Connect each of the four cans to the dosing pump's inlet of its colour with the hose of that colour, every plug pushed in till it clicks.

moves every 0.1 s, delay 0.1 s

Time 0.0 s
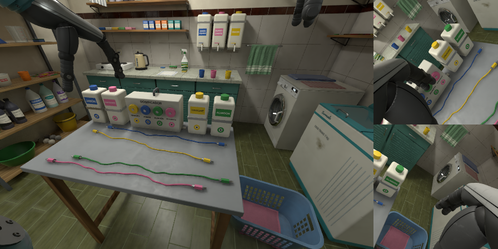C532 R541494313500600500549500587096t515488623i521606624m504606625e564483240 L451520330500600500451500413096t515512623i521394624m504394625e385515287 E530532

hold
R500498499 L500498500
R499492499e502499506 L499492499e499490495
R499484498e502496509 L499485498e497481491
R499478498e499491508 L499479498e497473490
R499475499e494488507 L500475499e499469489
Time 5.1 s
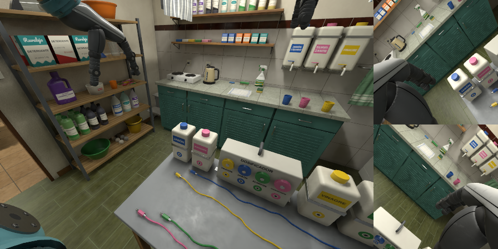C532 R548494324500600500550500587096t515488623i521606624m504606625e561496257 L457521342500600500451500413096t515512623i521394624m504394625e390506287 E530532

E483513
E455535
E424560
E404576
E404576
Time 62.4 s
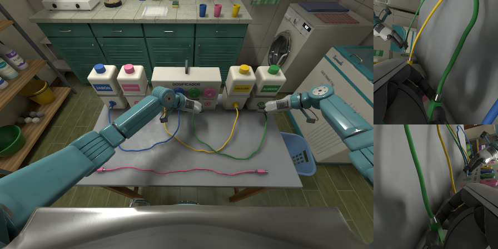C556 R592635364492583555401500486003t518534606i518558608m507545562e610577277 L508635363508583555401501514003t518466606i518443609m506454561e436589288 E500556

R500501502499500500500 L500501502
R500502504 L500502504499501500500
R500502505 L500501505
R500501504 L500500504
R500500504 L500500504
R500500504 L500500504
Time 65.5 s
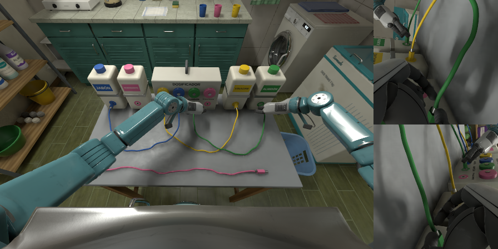C556 R592635363500580560400500500007t519531605i518562608m507544565e614580268 L509635363500580560400501500009t518470607i518436609m506456567e437593284 E500556

Rm500500505 Li500501499m500501505
Lm500500504
Rt500505500i501495500m500501502 Lt500496500i501506500
R500500501 Li501505500
L500500501t500496500i501505500
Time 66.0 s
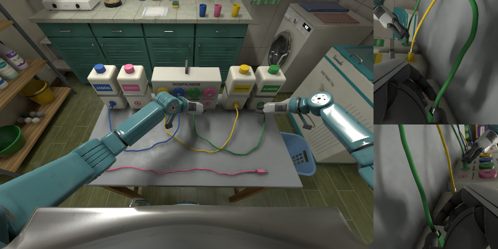C556 R592635363500580560400500500006t518532606i518562608m507543573e614580268 L509635363500580560400500500006t518468607i518438608m507456574e437593284 E500556

Ri500497500 Li500503500
Lt500502500i500501500
Rt500501500 L500499500t500498497i500505497m500500499
Rt500501499i500497499 Lt501491494i502510493m500500497
Rt501507495i502491495m500500498 Lt502484491i504516490
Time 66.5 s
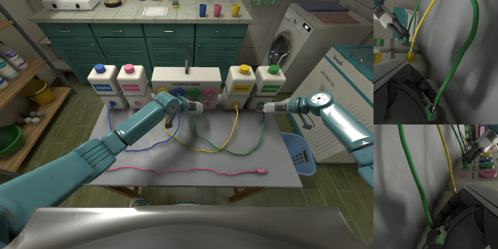C556 R592635363500580560400500500000t518536606i519557608m507544574e614580268 L509635363500580560400500500001t518466606i518443608m507456574e437593284 E500556

Rt501513492i503486492m500500497 Lt501488494i502512493m500500497
Rt501511494i502488493m500500497 Li502511494m500500497
R500501501t500508496i501491495m500500497 Lt501489495i502510495m500500497
R500501502t500504499i500495498m500500497 L500500502t501491496i500508496m500500497
R500500505t500502499i499497498m500500497 L500500504t500494497i499506497m500500497
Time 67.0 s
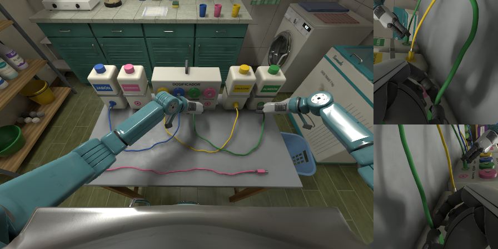C556 R592635363500580560400500500000t518536606i520555608m507544571e614580269 L509635364500580560400500500000t518464605i521446607m507456570e437593284 E500556

R500499509m500500497 L500499508t500495498i499505498m500500497
R500500513m500500497 L499499513t500496499i499504499m500500497
R501499515 L497499516t499497499i499503499m500500497
R502498517t499504499i500495499m500501498 L496498517t498498500i499502499m500499499
R502498519t499507498i501493498m500501498 L494498519m500500501
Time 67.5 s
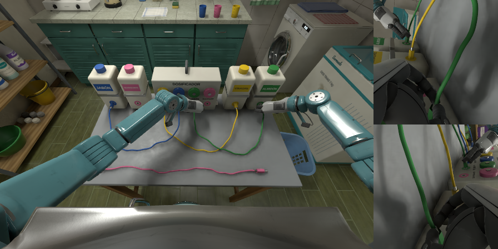C556 R592635366500580559400500499000t519536605i519556606m507544566e611580273 L509635366501580560400500500000t519464605i519446608m507456565e438592287 E500556

R502497520t499510496i501490496 L495499517m500500503
Rt499511495i501489496 Lt499497499i500504499
Rm500500499 Lt500495498i501506498m500499500
Rt499511495 Lt499493498i501507498m500499498
Rm500500499 Lt500493498i502508497
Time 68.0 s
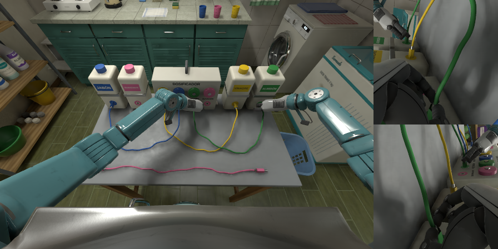C555 R591635368500580560400500499000t521536605i521555606m507545564e610579276 L508635368501580560400500501000t519464605i519445607m507456566e438591289 E500556

R501500509t497508497i497491496 L496498512t499494499i501506498m500500499
R500499502t496499500i496499499m500499504 L499499503t498502501i499497500m500501504
R500497499t496489502i495512501m500500506 L500498498t497511502i498488501m500502508
R500492500t498487502i498517501m500498508 L500495498t498513502i498484501
R499489495501502500500t497486503i497519502m500499508 L493490492500497500500t498514501i498485501m499500506
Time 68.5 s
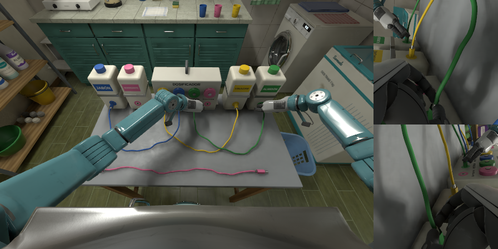C556 R592634366500580560400500500001t519534605i519556606m507544566e612580271 L508634366500579561400500500002t519466605i519442607m507456568e437592286 E500556

R498487484500506500500t498491502i498510501e520492477 L482485482500494500500t499508500i498492500
R495486474500512500500t499497500i499502500 L470484471500489500500t499503500i499498500
R493487466501519500500 L460485465501481500500m500500501
R490492463502522500500 L455490464502476500500
R488495464502521500500e517489463 L454495467502476501500
